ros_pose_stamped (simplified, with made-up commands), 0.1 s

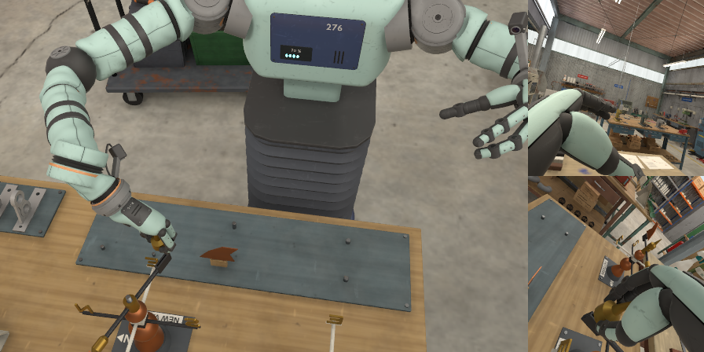R 536 -227 243, -1 1 -100, 31 95 1, 17, tips 13 24 104, 20 54 105, 5 53 105. L 506 196 565, 34 -89 -29, -88 -20 -42, 81, tips 13 10 103, 18 -89 104, 3 -89 105. Base. Camera 943 23 997, -61 -9 -79, -15 99 0
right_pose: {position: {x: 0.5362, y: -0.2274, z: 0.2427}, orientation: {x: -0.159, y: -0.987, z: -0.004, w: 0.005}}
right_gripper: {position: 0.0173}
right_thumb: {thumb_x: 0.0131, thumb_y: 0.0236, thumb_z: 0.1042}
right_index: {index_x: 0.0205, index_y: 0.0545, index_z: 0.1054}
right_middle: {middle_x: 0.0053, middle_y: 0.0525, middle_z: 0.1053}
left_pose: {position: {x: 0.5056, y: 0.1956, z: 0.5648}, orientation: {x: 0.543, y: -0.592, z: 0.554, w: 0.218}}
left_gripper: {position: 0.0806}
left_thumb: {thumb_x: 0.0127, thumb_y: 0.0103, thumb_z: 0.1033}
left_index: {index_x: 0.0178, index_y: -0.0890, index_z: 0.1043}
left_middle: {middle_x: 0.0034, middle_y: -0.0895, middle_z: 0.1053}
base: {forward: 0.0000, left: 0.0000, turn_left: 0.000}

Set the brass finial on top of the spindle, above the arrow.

right_pose: {position: {x: 0.5877, y: -0.2431, z: 0.2491}, orientation: {x: -0.161, y: -0.987, z: -0.002, w: 0.001}}
right_gripper: {position: 0.0025}
right_thumb: {thumb_x: 0.0141, thumb_y: 0.0392, thumb_z: 0.0993}
right_index: {index_x: 0.0192, index_y: 0.0467, index_z: 0.1032}
right_middle: {middle_x: 0.0050, middle_y: 0.0446, middle_z: 0.1023}
left_pose: {position: {x: 0.5059, y: 0.1958, z: 0.5647}, orientation: {x: 0.543, y: -0.593, z: 0.554, w: 0.218}}
